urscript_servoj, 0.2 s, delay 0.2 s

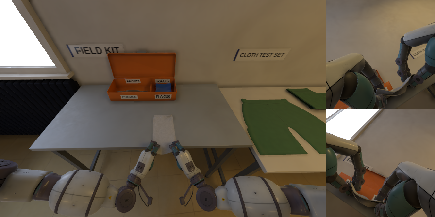R joints 58 54 -100 123 -82 -65 118, 497 -54 833, 79 38 -48, 43 21 88, 0, tips 21 49 152, 29 69 153, 6 69 154. L joints 68 49 -113 123 -77 -76 117, 498 37 833, 81 -36 -47, -43 19 -88, 0, tips 21 -49 152, 29 -69 154, 6 -69 154. Torso joints 482. Base. Head 0 45. Camera 196 0 1448, 71 0 -71, 0 -100 0
servoj([1.0081, 0.9451, -1.7492, 2.1515, -1.4269, -1.1399, 2.0611]) # right
rq_move(255) # right
set_thumb([0.021, 0.049, 0.152]) # right
set_index([0.029, 0.069, 0.153]) # right
set_middle([0.006, 0.069, 0.154]) # right
servoj([1.1811, 0.8576, -1.9665, 2.1426, -1.3511, -1.3212, 2.0437]) # left
rq_move(255) # left
set_thumb([0.021, -0.049, 0.152]) # left
set_index([0.029, -0.069, 0.154]) # left
set_middle([0.006, -0.069, 0.154]) # left
set_torso([0.482])
set_base([0.000, 0.000, 0.0000])
set_head([0.0012, 0.7864])

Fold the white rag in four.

servoj([1.0359, 0.9707, -1.7269, 2.2154, -1.2726, -1.0793, 2.0083]) # right
set_thumb([0.023, 0.069, 0.144]) # right
set_index([0.029, 0.058, 0.148]) # right
set_middle([0.006, 0.063, 0.151]) # right
servoj([1.2153, 0.8861, -1.9477, 2.2117, -1.2092, -1.2623, 2.0131]) # left
set_thumb([0.024, -0.068, 0.145]) # left
set_index([0.029, -0.056, 0.149]) # left
set_middle([0.007, -0.064, 0.151]) # left
